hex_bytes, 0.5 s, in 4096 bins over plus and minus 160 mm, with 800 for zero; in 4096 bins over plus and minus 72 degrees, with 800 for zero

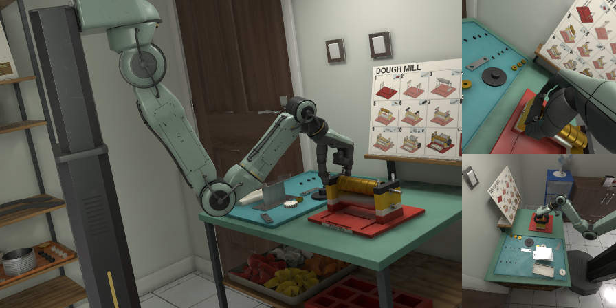R 263 418 1498, 1 100 0, 84 -1 55, 53, tips 19 7 149, 20 104 150, 8 54 76, -13 51 68. Base. Camera 1300, -3 20 98, 99 16 0

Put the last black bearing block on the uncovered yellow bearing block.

8017FF82780080080083A7EC6F080D7EB91F80B800800800800800800800800800
